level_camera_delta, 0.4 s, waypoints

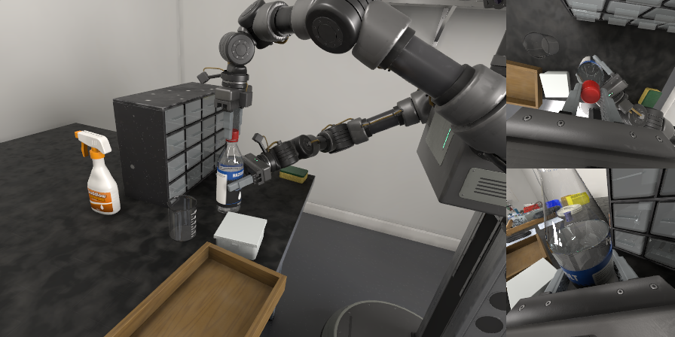R -48 386 730, -83 25 -50, -51 0 86, 67. L -37 241 736, 0 100 0, 46 0 89, 33. Camera 483, 3 42 91, 100 -8 0

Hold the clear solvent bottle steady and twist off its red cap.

R499501501500500500496 L500500500500397500467
